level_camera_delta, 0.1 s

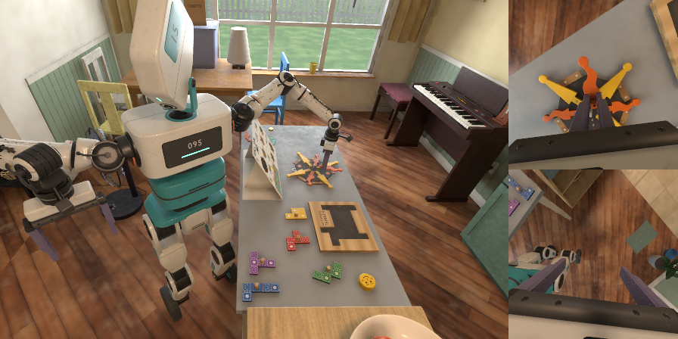R -418 597 430, 0 100 0, -81 0 -59, 128. L 399 857 1120, 0 100 -1, -35 -1 -94, 16. Base. Camera 917, 2 62 78, 100 -3 0

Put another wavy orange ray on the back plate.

R500500500 L500520513501501500484 B500500500
